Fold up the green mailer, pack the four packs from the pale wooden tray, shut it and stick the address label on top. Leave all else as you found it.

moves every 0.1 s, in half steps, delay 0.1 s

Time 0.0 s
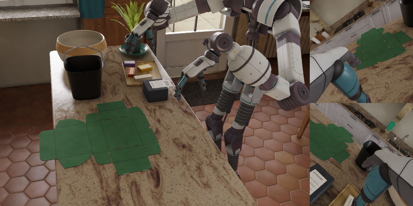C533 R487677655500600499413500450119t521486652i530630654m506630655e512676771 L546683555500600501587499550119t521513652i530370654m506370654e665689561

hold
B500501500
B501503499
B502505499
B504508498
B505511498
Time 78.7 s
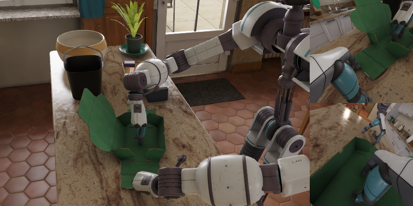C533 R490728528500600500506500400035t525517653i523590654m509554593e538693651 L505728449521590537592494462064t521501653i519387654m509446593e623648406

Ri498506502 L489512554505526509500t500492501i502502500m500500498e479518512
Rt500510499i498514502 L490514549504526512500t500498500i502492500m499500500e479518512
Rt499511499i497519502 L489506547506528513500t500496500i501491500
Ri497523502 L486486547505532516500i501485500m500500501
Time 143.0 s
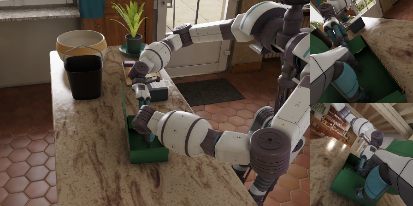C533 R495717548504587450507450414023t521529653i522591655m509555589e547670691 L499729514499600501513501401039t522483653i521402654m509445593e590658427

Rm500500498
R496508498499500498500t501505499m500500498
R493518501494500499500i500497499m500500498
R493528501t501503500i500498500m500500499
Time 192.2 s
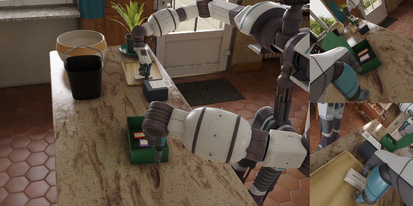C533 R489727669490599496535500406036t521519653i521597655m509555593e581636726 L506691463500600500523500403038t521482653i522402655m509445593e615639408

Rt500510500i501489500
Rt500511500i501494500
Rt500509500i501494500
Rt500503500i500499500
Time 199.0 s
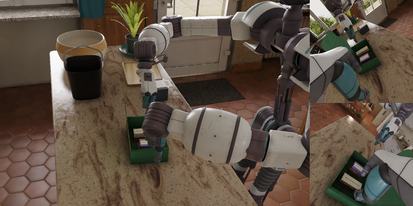C533 R497695543488599499516500401029t521524653i522592655m509555593e529651674 L506692463501600501523500403038t521482653i522402655m509445593e615639408

R500466546
R501484524
R501496507
hold
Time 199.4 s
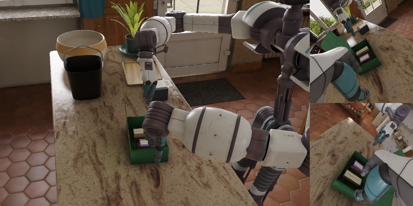C533 R497689551489599498516500401029t521524653i522592655m509555593e533647683 L506691463500600500523500403038t521482653i522402655m509445593e615639408

hold
hold
hold
hold
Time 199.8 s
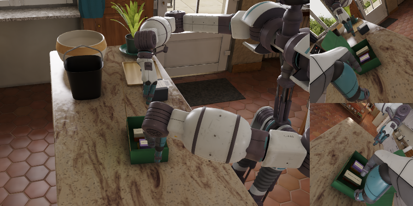C533 R497689551489599499516500401029t521524653i522592655m509555593e533647683 L506691463500600500523500403038t521482653i522402655m509445593e615639408

L500498500
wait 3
Lt500501500i500498500m500500501
Lt500508501i501491501m499499514
Lt500519501i504484501m498486539
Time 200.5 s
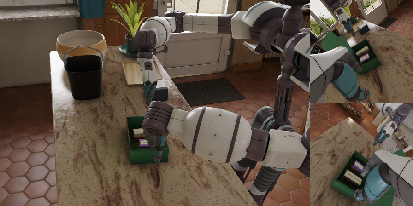C533 R497689551489599499516500401029t521524653i522592655m509555593e533647683 L506691463500600500523500403039t521482653i522401655m509446594e615639408

Lt500526499i506475499m497450556
Lt501521498i507481498m498435545
Lt500514497m499447520
Li502494498m500472502
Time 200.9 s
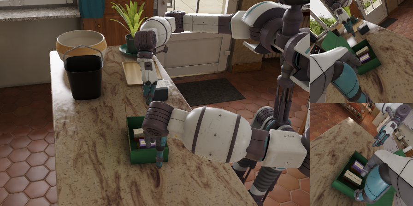C533 R497689551489599499516500401029t521524653i522592655m509555593e533647683 L506691463500600500523500403110t522510653i529374654m505385655e615639408

Li500496499m500485499
Li500497500
hold
hold
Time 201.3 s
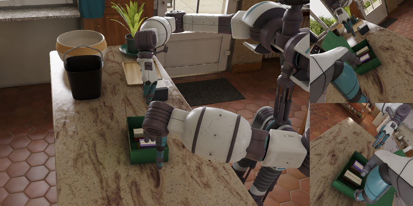C533 R497689551489599499516500401029t521524653i522592655m509555593e533647683 L506691463500600500523500403119t521513651i530370653m505371654e615639408

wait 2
Rt500497501i500504501m499500503
Rt500487502i501515502m499503520
Rt500474502i502526501m497525548
Rt501469498i506530498m497553554
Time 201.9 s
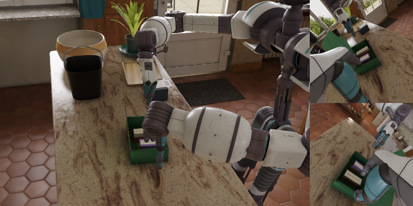C533 R497689551489599499516500401036t521520654i522598656m508554599e533647683 L506691463500600500523500403119t521513651i530370654m505370654e615639408

Rt501476497i507521497m498565539
Ri506511497m500549515
Ri503504499m501527502
Rm500512499
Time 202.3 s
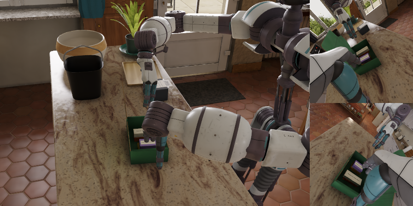C533 R497689551489599499516500401115t522488652i529627654m505618656e533647683 L506691463500600500523500403119t521513651i530370654m505370654e615639408

Rt500499500
hold
hold
hold
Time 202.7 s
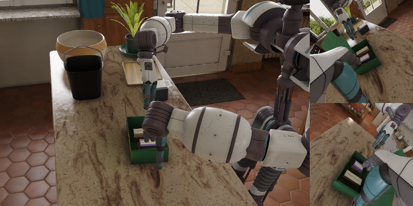C533 R497689551489599499516500401119t522486652i530630654m505630655e533647683 L506691463500600500523500403119t521513651i530370654m505370654e615639408

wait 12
R493492501496492501500t500504501i500498501m500498500 L495492509504510505500t500491502i500505501m500503500
R484484502491484502500t500507501i500495501m500495500 L488484520506518508500t500488502i500508501m500507500
R477476506488476504500t500510501i500492501m500491500 L481476530507526512500t500486502i500510501m500510501
R471474508487472506500t500511501i500490500m500490500 L476470534510532515500t500488500i500510500m500511500
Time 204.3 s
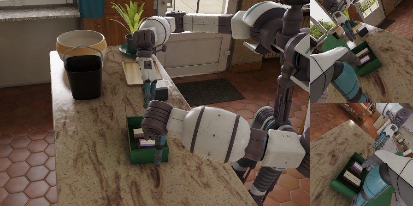C533 R496687551488599495521498402118t522489652i530627654m506628655e533647683 L505689465497600503516503401112t521506653i530376655m505373654e613640409

R471472508487468506500t500510501i500490500m500489500 L474468535512536516500t500489500i500510500m500511500
R469472506487468506500i500490500m500489500 L474470535512536516500t500490500i500510500m500511500e459504522
R468470505485468507500i500490500m500489500 L474472535512534516500t500495500i500510500m500510500e457500523
R468470505485468507500t499501498i500489500m500489500 L474468535512534516500t500495500i500504500m500505500
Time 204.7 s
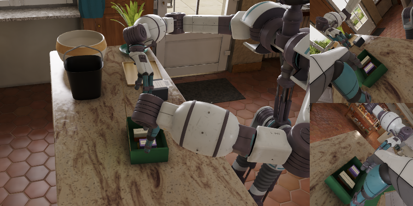C533 R490681552487598483542490410091t522503655i530614655m506615655e533649682 L500683473488598512491511401084t521492653i530389655m506387654e606641413

R469472506487468506500t499504499i500496500m500495500 L474468535512534516500i500504500m500505500
R468472505487468506500t500508500i500496500m500496500 L472472535510534515500t500498500i500501500m500501500
R460474501487470506500t500499500i500499500m500499500e480500468 L464472536510534515500t501490500i500508500m500504500
R452474494488472504500t500502500i500496500m500497500e474496457 L457474536510532513500t500499500i500501500m500502500
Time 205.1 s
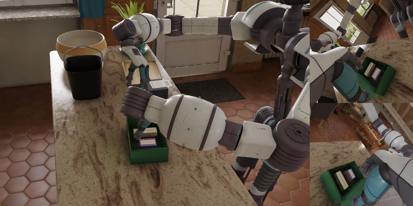C533 R484675553488594469563483424078t521507654i530605655m506605655e531651677 L494676480481595525466517408073t521488653i530395655m506394654e597642418

R447486488492482503500t500499500i500499500m500499500e474496451 L447482527507522509500t500495500i500503500m500503500
R451494480t500503500 L444490516t500505500i500498500m500501500
R470498485t500503500 L465496507t500504500
Rt500504500 L490502503500500500500
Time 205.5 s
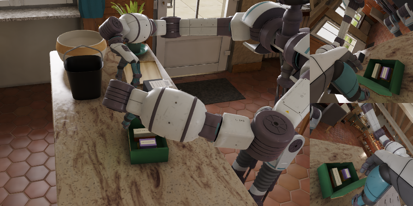C533 R474671550491592461573480435075t521507654i530603655m506603655e526650668 L484672486479592533450519416065t522483653i529398655m506397654e584641428

hold
Rt500500499
Rt500503500i500497500m500498500
Rt500500499i500501500m500500499
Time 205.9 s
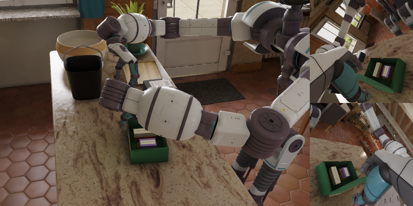C533 R473671550490592462573481434072t521511653i530603655m506603655e525650667 L482672487479592533450519416070t521487653i530397655m506397654e583641429

R497504500t500502500i500501500m500500499 L496504498
R497504500m500501500 L496504498
hold
R500500500
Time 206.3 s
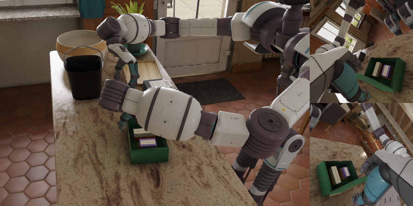C533 R472672550490592462573481434070t521512653i530603655m506603654e525650667 L482673487479592533450519416070t521487653i530397655m506397654e583641429

hold
hold
R501524502500498497500t500503500i500498500m500498500 L500526497500500497500t500498500i500502500m500502500
R502550503499498496500t500505500i500495500m500495500 L503550495502500496500t500495500i500505500m500505500e501518502
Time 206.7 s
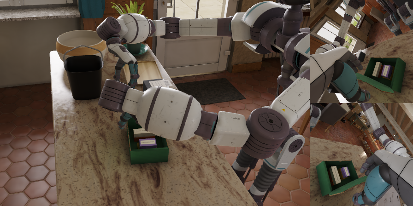C533 R472672550490592462573481434070t521513653i530603655m506603654e525650667 L482673487479592533450519416070t521487653i530397655m506397654e583641429

R504566505498498494500t500501500i501500500m500499500 L503566495502500493500e501526502
R502558506498502494500t500504500i500498500m500499500 L503556495502498493500i500502500m500501500e501524502
R502534503500512490500t500501500i500498500m500499500 L504536499503490490500t500500499i500501500m500501500e508520497
R504512499503522488500t500504500i500495500m500495500 L505512503503478488500t500497500i500502500m500503500e516510488
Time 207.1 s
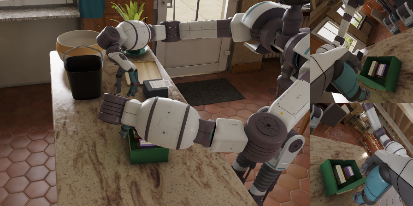C533 R473683550494592461572477435065t522516653i530601655m506601654e527656668 L483684486483592535451522416061t522483653i529401655m506401654e583646430

R508496497504528486500t500505500m500497500 L504494505502472486500t500496500i500504500m500502500
R508496497504530486500t500501500i500499500m500499500 L507494505502470486500t500499500i500501500
R508500497506532485500m500499500 L508500507499468486500
R508500497508532484500m500499500e509486524 L506502508495468484500
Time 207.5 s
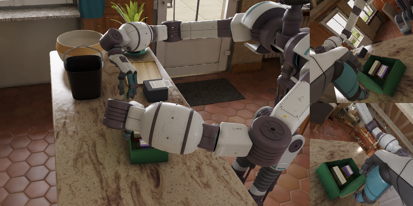C533 R474684550496593464557473422056t522520653i530597655m506598654e529656671 L484685486486593533469527409056t522480653i529404655m506403654e587648427

R509498495510532484500t500499500m500499500 L506498508494468482500
R509498495510532484500t501499500i500501500m500501500 L506498508496468482500t501501500i500499500m500499500
R511500494509530488500 L509500508497470487500e527488476
R511500494505528493500 L510500510498470491500m500498500
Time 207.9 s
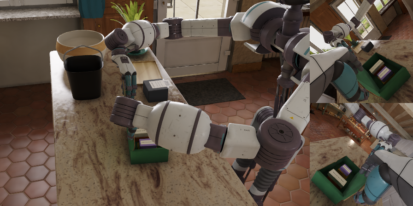C533 R476684549500596472534473410059t519518653i530597655m506597654e530653675 L485685488491596527494526404059t520482653i529403655m506403654e591646423

R512498493503528495500t503500500 L510498510498472494500t503500501
R512498493503528495500m499501501 L509498511498472494500
R509498493501526494500t504500501m499502501 L507496509502474496500t504499501
R511498491497524492500 L509498511506476495500
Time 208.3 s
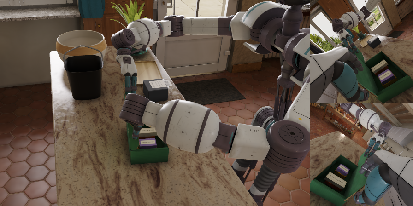C533 R479684548499597475512476404060t519517653i530598655m506597655e533651681 L487685490492597522518524404061t519484654i529402655m506402654e598644418

R511498491495524494500t505501500m499502500e512490521 L510498510508476497500t504498500
R511496491493524495500t504500500i500502500m499504500 L509496511509476498500t504500500i500498500m499497501
R514494486491526495500t504500500 L509494518512474499500
R519494479485528494500m499503500 L512494528517474499500t504500500e536504481
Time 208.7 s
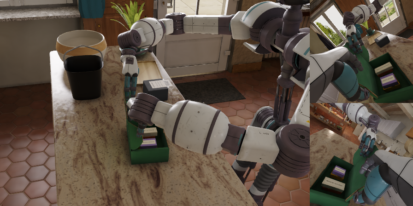C533 R480683547499596473497472404062t521516653i530598655m506599655e534650684 L489684492490596525532527409061t521483654i529402655m506401654e603645415

R522492473482522496500 L513494533520480502500m499498500
R521492468479512499500t503500500i500502500m499504500 L511494537521488507500t503500500i500498500m499497500
R519496462480498503500t502500500 L507496541517500509500t502500499m500498499
R513496464484490505500t501500500i500502500 L501496537513510510500t502500499i500498500m500498499
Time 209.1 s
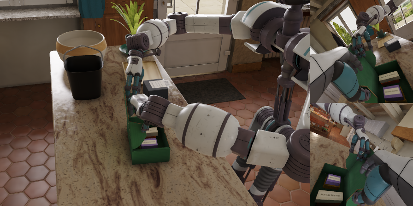C533 R485681540497592460482460410067t523514654i530600655m505602655e537653687 L491683499484592537544540419067t523486654i530400655m505398655e610649412

R505498483495490504500m500501500 L498496517504510505500m501500500
R497502510507496499500t500500499i500502500m501500500 L500502490493506498500t501499500i500498500m501499500
R494502525514496499500 L500500474486504496500
R491504527516494500500t499499500i500502500e492478499 L502504473483506495500t499500500i500498500m500499500
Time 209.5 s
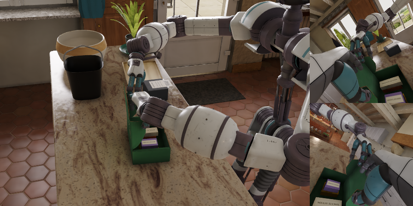C533 R486681537497591458488458410069t523513653i530602655m505604655e537654685 L491682502484591539538542418069t524487653i530398655m506397655e608650413

R489504524515488503500t499499500 L497504474485512497500t498500500m500499500e479476506
R485500522515482503500t499499500m500501500 L492500473486518498500t498501500i500498500
R484492518511478504500t499499500i500502500 L487492477488522501500t498502500m500498500
R484488515508476504500 L491490482488524501500t498501500m500499500
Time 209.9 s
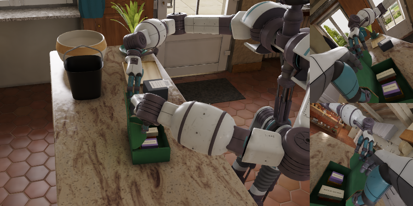C533 R484681543498595468497468405072t522511653i530604655m506604655e535650684 L491682496488595530532532411072t523488653i530396655m506396654e605646414

R486472514508474507500t500499500i500502500m500502500 L492472483490526503500t499502500i500498500m500498500
R484446512507472509500t500499500 L489446483489528506500
R487422510505480506500 L490422485492520503500e467456516
R489408506504490502500t500501500i500499500m500499500 L493408491494510499500t500499500i500501500m500501500e473448511
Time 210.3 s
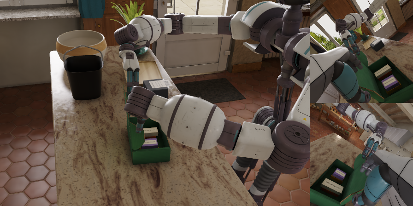C533 R480675546499596472516473405075t522510653i530606655m506606655e532648680 L489677492491596525514527405075t521490653i530394655m506394654e598642418

R485400504505500496500t500501500m500499500 L489398493496500495500m500501500e477446510
R482408499507508492500 L483406495497492492500e476448514
R475444494509516485500 L473444495496482485500e474460515
R467480490511524481500 L466482499497476480500e474472518
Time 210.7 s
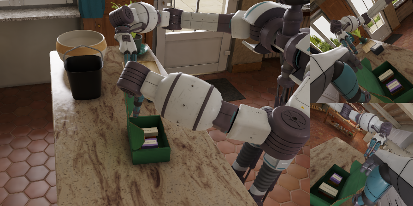C533 R478656547501597476517476405074t522510653i530605655m506605655e528640675 L486657490493597523512524404074t521489653i530395655m506395654e593632420

R464506490512528480500 L462508500496472475500
R463504489512528480500 L460504498494472477500
R467504490512526480500 L466502499494472479500
R471508492511526481500 L469506499494474479500
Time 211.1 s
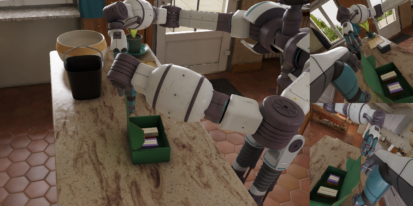C533 R470654545513598483494484401074t522511653i530605655m506605655e523635668 L479655490507598520535516408074t521489653i530395655m506395654e585626426

R475506494509522485500e491482482 L474506500496478482500
R479504496507516489500 L479502499497484487500
R489502496503510495500 L489504499498490494500
R498502497502504499500
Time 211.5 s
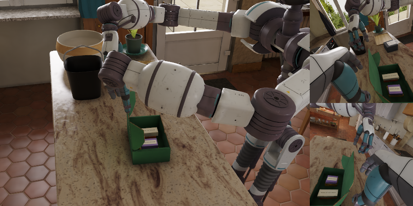C533 R466655545521597487480491402074t522511653i530605655m506605655e522632666 L474656490516597519549509413074t521489653i530395655m506395654e582624429

hold
hold
hold
hold
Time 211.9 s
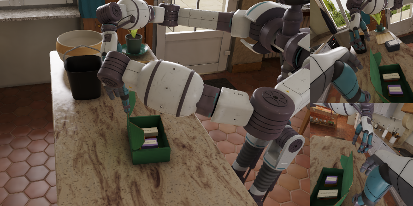C533 R466655544521597487478492403074t522511653i530605655m506605655e522632665 L474657489516597519550508414074t521489653i530395655m506395654e582624429

L498500501
R500498500 L500498500
hold
hold
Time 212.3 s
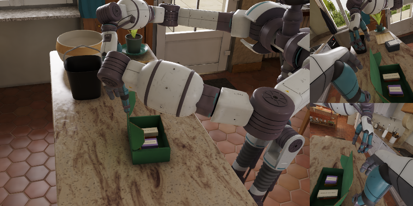C533 R466656544521597487478492403074t522511653i530605655m506605655e522632665 L474657490516597519550508414074t521489653i530395655m506395654e582624429

L501500502
hold
R500516500 L503516500
R503542498499498498500 L506542498500498500500e510514490
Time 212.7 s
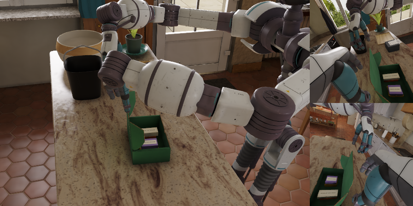C533 R466655544521597487478492403074t522511653i530605655m506605655e522632665 L474656490516597519550508414074t521489653i530395655m506395654e582624429

R505574496 L510572497e515528483
R506594495500498500500 L513590497502496499500e519540482
R509602498500498500500 L514602499e520548484
R513600500 L513600500e518548488
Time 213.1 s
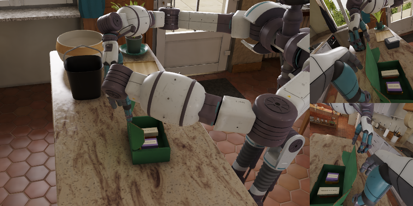C533 R467671544522597487479492402074t522511653i530605655m506605655e523641667 L477673489517597519552508415074t521489653i530395655m506395654e586632426

R518584501499508498500 L517582505501492502500e525540483
R525552503496520498500 L523552507504480499500e542526469
R532518505493530498500i500501500m500501500 L532516508507470499500t500501500i500499500m500499500e559508458
R541506503492534496500 L540504512510464500500e565502456
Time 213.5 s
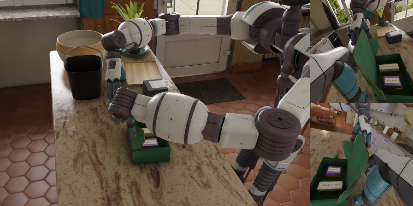C533 R470686543522596485473491404074t522511653i530605655m506605655e526646671 L479686490515596521558509419074t521489653i530395655m506395654e590637422

R542504498490536497500t500499500i500502500 L539504517510464503500i500498500e568500457
R541502491488534501500m500501500 L536504523512466506500m500499500e565498459
R543506484485524504500 L535506531515476509500
R545504477479510509500t500499501 L535506538518492516500
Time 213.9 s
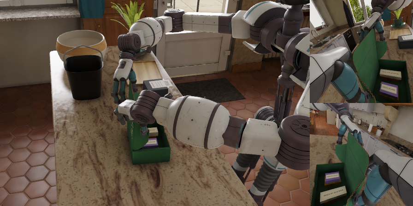C533 R478686543518595473450485414076t521510653i530606655m506606655e532645681 L487687494508595531576514437077t521491653i530393655m506394654e603637414

R551508480477496516500t501498501i500502500m500502500 L541510536516506523500t501501501i500499500m500498500
R555520495478484520500 L550520524515516526500
R558530505479478522500e535528538 L555530515512522528500t502501501
R556538509479478522500t503501500e537530537 L554538511512524528500t503499500
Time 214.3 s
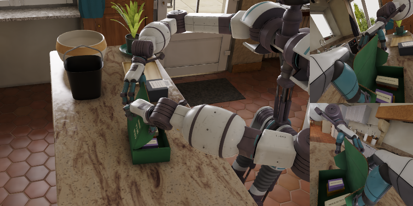C533 R488688539509591460453468418082t520506653i530608655m506608655e537649688 L495689501494591541572532438081t520494653i530393655m506392654e614644409

R550546509482478522500t503500500i500501500m500502500 L550546509508524527500t503500500i500498500m500498500
R543554509487478523500 L545554505504522525500
R531552514499476518500 L534552501495524517500
R516540518514476512500t502501500 L523540490484524505500
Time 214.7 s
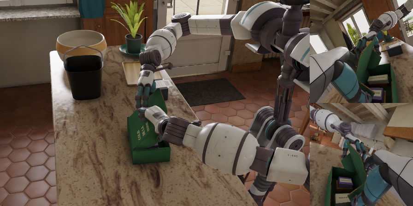C533 R498697540501586450474452417084t521505653i530609655m506610655e545656695 L505698503484587547553548430083t521495653i530391655m506391654e625658407

R506526521523474507500t502500500i500502500m500502500 L511526481476524499500t501501500i500498500m500498500e475478504
R503526523527476505500t500499500 L509526480472524497500t500501500
R508532519522482503500t499499500m500501500 L512532483478518495500t499501500
R516542513 L518542491488510497500i500501500
